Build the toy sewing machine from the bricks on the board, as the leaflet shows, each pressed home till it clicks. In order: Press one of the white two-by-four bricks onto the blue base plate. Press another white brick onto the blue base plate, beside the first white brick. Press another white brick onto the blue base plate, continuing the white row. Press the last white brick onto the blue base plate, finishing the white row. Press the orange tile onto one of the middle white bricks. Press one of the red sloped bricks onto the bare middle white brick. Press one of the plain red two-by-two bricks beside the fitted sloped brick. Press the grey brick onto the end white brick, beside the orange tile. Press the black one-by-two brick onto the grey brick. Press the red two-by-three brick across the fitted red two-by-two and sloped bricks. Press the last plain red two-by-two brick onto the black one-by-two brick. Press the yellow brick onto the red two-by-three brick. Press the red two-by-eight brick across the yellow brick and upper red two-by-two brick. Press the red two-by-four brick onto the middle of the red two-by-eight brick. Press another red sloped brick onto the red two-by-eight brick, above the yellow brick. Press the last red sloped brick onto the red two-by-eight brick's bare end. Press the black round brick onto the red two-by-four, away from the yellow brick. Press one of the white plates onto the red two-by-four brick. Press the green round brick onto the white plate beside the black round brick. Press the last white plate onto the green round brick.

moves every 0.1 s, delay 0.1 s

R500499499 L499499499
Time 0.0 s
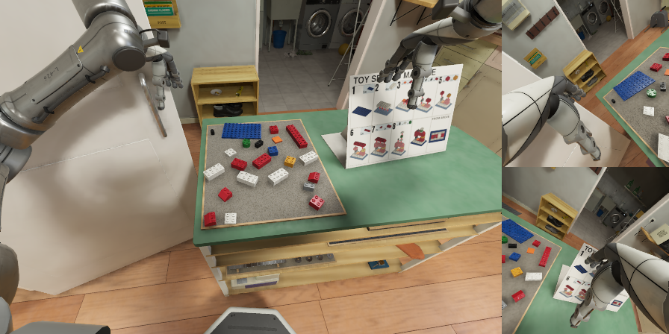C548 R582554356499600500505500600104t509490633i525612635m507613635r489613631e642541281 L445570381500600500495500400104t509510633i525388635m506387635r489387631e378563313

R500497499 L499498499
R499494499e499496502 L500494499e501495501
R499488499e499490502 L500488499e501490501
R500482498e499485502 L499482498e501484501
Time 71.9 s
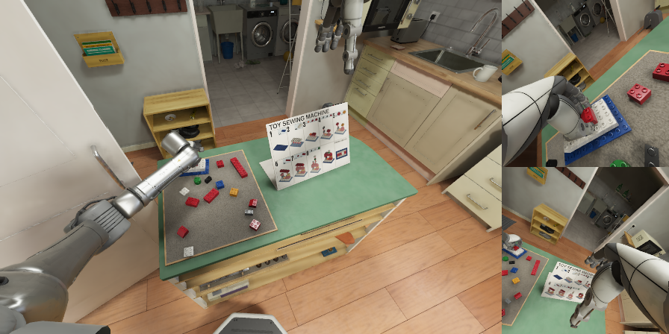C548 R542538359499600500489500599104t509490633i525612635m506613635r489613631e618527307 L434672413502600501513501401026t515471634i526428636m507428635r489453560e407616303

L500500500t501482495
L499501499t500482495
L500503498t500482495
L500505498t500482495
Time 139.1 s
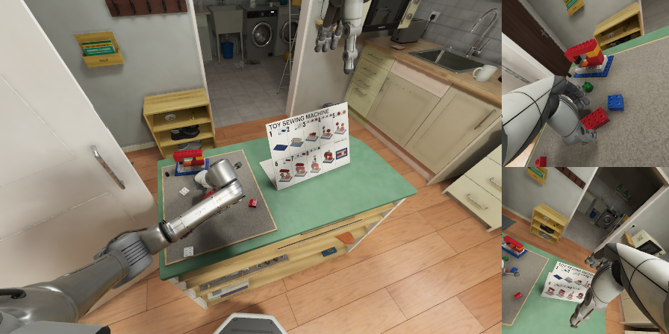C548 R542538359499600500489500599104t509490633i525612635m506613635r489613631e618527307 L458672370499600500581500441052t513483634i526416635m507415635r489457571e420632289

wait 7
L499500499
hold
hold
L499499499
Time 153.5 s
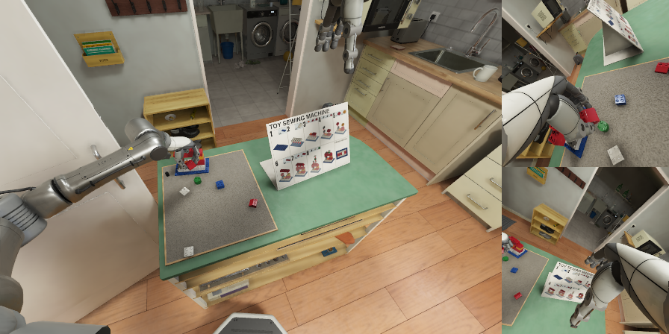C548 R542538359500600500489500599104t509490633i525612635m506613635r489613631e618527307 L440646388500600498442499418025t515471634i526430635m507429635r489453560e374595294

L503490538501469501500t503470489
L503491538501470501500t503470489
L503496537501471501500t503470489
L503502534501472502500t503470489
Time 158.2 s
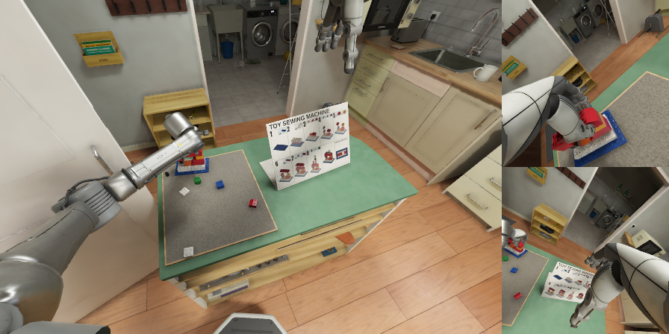C548 R542538359499600500489500599104t509490633i525612635m506613635r489613631e618527306 L440654416501600501513501401030t515474634i526428635m507428635r489453560e403605310

L505479495t499509500i500489500m499489500r500503507
L516474485500502500500i500490500r500503507
L530475473500505500500r500502507
L541487463499507500500e500506495
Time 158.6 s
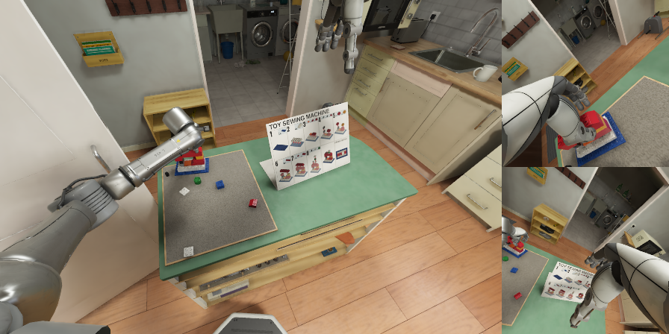C548 R542538359499600500489500599104t509490633i525612635m506613635r489613631e618527307 L442648415501600501513501401046t513481634i525419635m507419635r489456565e401604310

L548500457499508500500m500499500r500500503e505512493
L550510455499508501500e510517491
L550515456499508500500e514520491
L550519457499508500500r500500501e516521491
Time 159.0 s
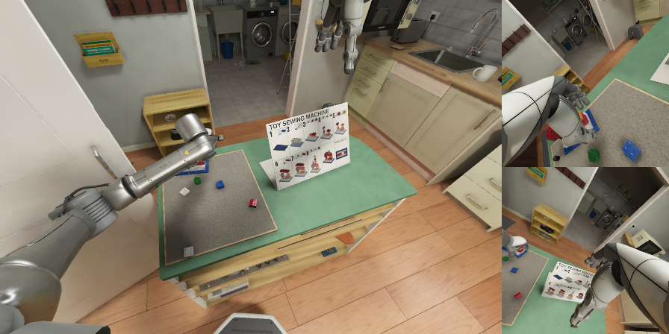C548 R542538359499600500489500599104t509490633i525612635m506613635r489613631e618527307 L461645398500600501502501400052t513483634i525415635m507416635r489457571e402609306

L549521456499508500500e518521491
L548522457499508500500e520520490
L547524458499507500500e522520489
L545526460499507500500e522519489
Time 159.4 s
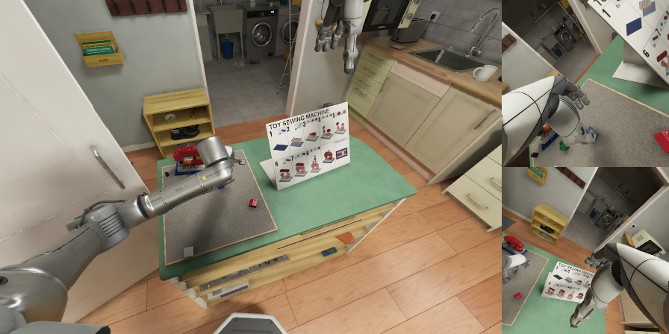C548 R542538359499600500489500599104t509490633i525612635m506613635r489613631e618527307 L479652382500600501492500400052t513484634i525415635m507416635r489457571e408618301

L541528463499507500500e522519489
L534527469500506500500e519516489
L526525476500504500500e516513490
L517520484e511508493
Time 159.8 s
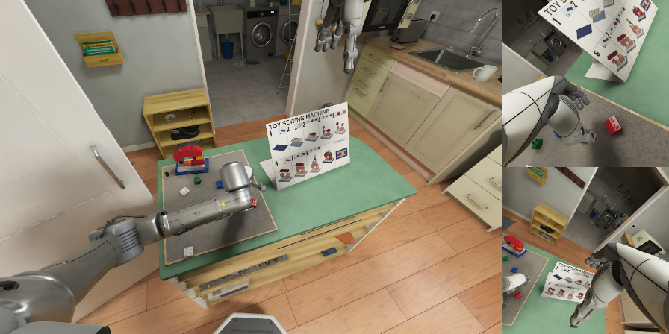C548 R542538359499600500489500599104t509490633i525612635m506613635r489613631e617527307 L498665365499600500481500402052t513484634i525415635m507416635r489457571e416626296

L509515491500502499500e506505495
L503508495
hold
hold
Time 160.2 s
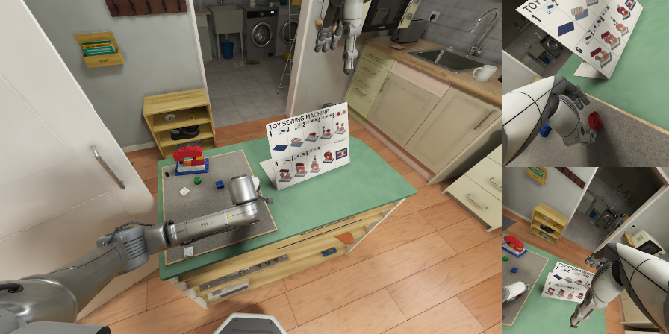C548 R542538359499600500489500599104t509490633i525612635m506613635r489613631e617527307 L503672360500600500479500402052t513484634i525415635m507416635r489457571e419629294

hold
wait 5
L498499499
hold
hold
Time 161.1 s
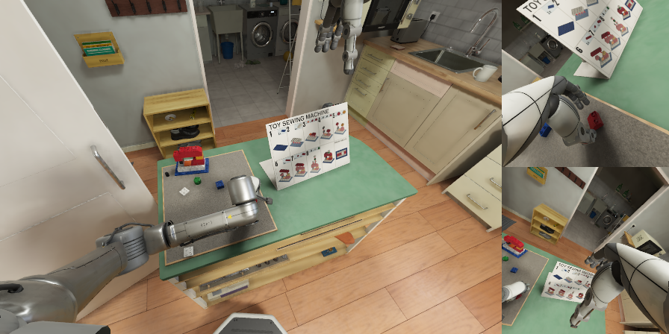C548 R542538359499600500489500599104t509490633i525612635m506613635r489613631e617527307 L503672360500600500479500402052t513484634i525415635m507416635r489457571e419629294

hold
L499511499t501497500i500503500m500502500
L499521499t501493500i500507500m500506500
L498520499t502490501i500510501m500509501
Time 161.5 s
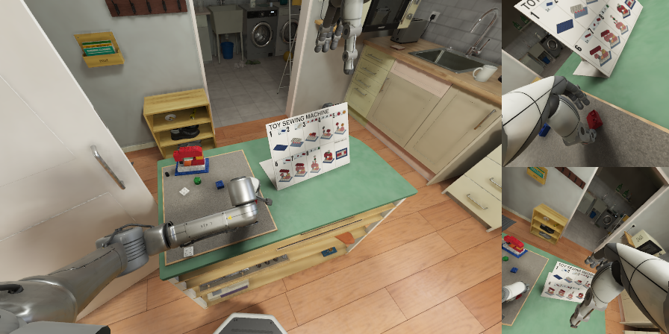C548 R542538359499600500489500599104t509490633i525612635m506613635r489613631e617527307 L503674360500600500479500402051t513483634i525416635m507416635r489457571e419629293

L499510499t502489501i500511501m500511501
L499503499t502490500i500511500m500511500
Lt502490500i500507499m500511500
Lt500495499m500502499
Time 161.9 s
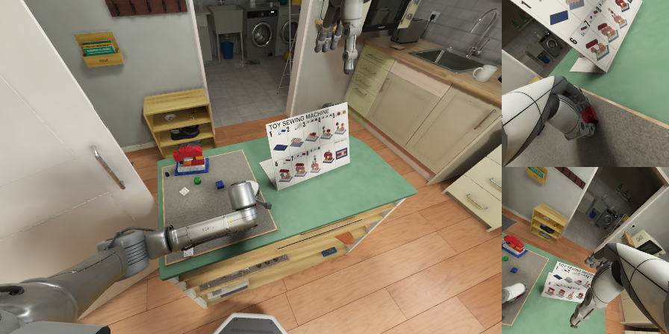C548 R542538359499600500489500599104t509490633i525612635m506613635r489613631e617527307 L503679360500600500479500402029t515472635i526427636m507427636r489457571e420631291

Lt502483495i499509497m500506497r500500497
Lt503471490i498515496m499512494
L499498499t503468488i498516495m499514494r500500497
L495492501t503468488i497518494m499516493r500500497
L489484505500499500500t503469488r500500497
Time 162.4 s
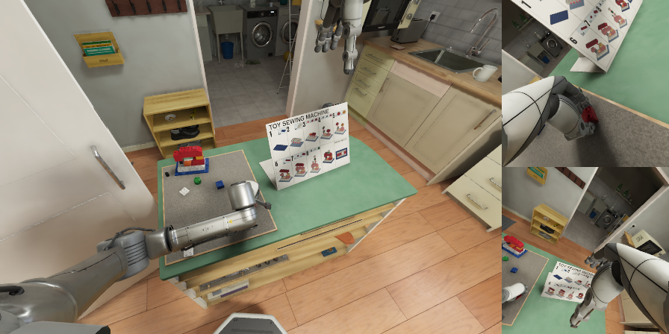C548 R542538359499600500489500599104t509490633i525612635m506613635r489613631e617527307 L502679360500600500479500402026t515471634i526429636m507428635r489457569e420631291

L478476512500497500500t503469489r500500497
L468471518500496500500t503469488m500515494r500499497e479485512
L459469523500496500500t503469488r500499497e473481513
L454469526500495500500t503469488r500499497e472480511
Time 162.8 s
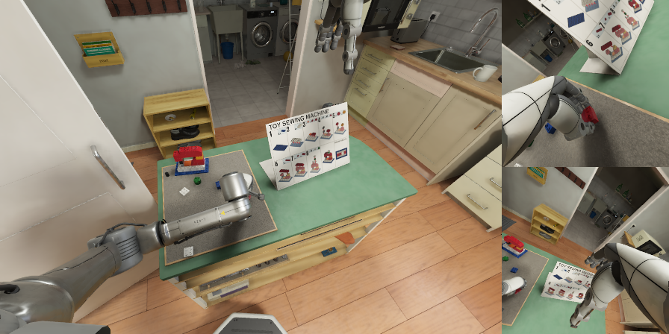C548 R542538359499600500489500599104t509490633i525612635m506613635r489613631e617527307 L494671365500600500482500402025t515471634i526429636m507429635r489456565e414627294

L451471528500495500500t503469488r500499497e473479509
L450473528500495500500t503469489e474479508
L450475528500494500500t503469489r500499498e476479508
L450476528500494501500t503469489r500498499e477478508
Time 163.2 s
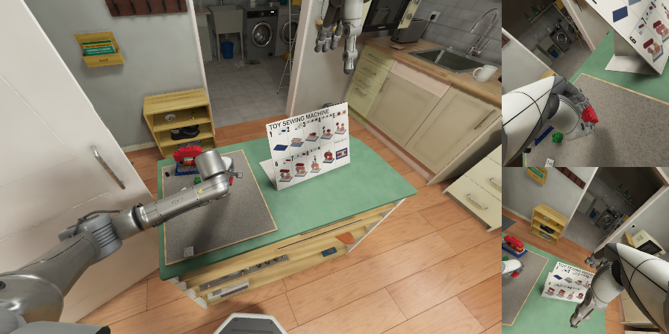C548 R542538359499600500489500599104t509490633i525612635m506613635r489613631e618527307 L475659377500600500489500401025t515471634i526429636m507429635r489455561e402619297

L449477529500494501500t503469488
L449478529500494500500t503469488
L449480529501494500500t503469489
L448481529501494501500t503469489
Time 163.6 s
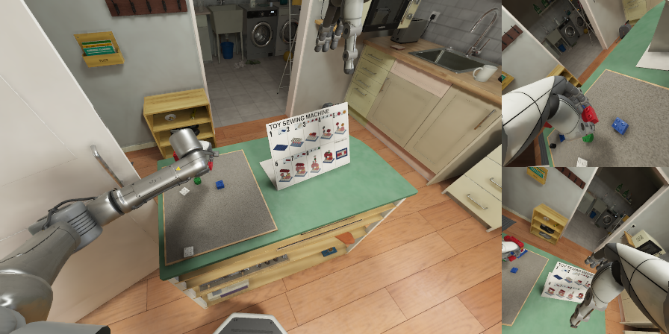C548 R542538359499600500489500599104t509490633i525612635m506613635r489613631e618527307 L454650389500600499497499400025t515471634i526429636m507429635r489453560e392610300

L447483529500494501500t503469489
L448486530500494500500t503469489
L450492529501494500500t503469489e493482509
L453498526501495500500t503469489
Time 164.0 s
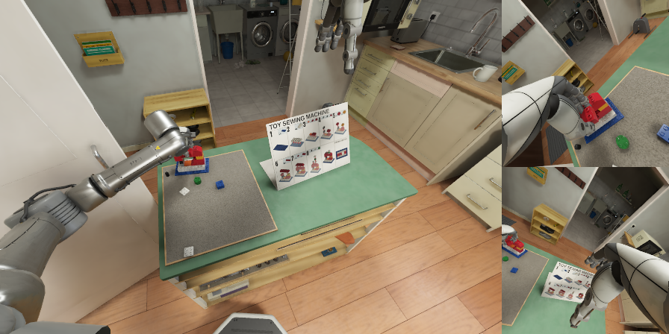C548 R542538359499600500489500599104t509490633i525612635m506613635r489613631e618527307 L432643402500600499506499400025t515471634i526429636m507429635r489453560e387602302

L464509520501496500500t503469489
L476518513t503469489
L489521506501499501500t503469489
R501499498 L496516501t503469489
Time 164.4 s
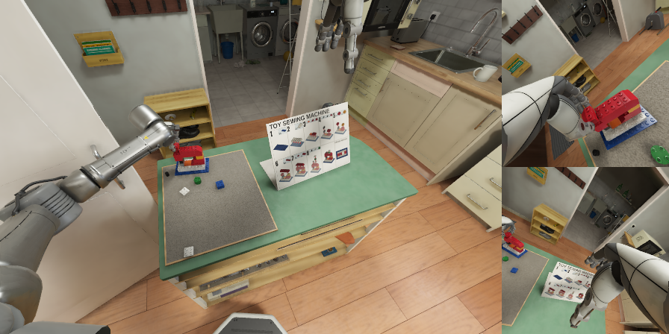C548 R542538359499600500489500599104t509490633i525612635m506613635r489613631e618527307 L418645411501600499511499401025t515471634i526429636m507429635r489453560e386599304

L500509499t503469489
Lt503469489
Lt503469489
L501499498t503469489
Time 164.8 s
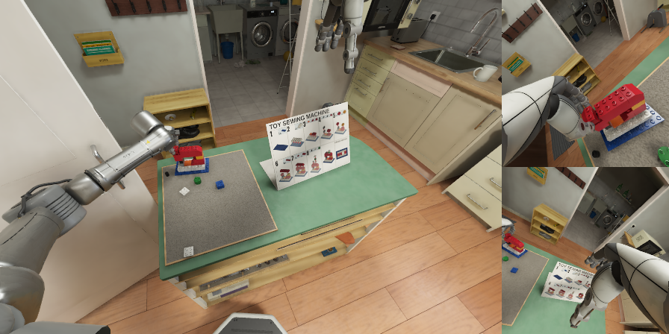C548 R542538359499600500489500599104t509490633i525612635m506613635r489613631e618527307 L416651413500600500512500401025t515471634i526429636m507429635r489453560e387600303

Lt503469489
Lt503469489
Lt503469489
Lt503469489
Lt503469489
Lt503469489
Lt503469489
Lt503469489
L501498499t503469489
L502498498t503469489
Lt503469489
Lt503469489
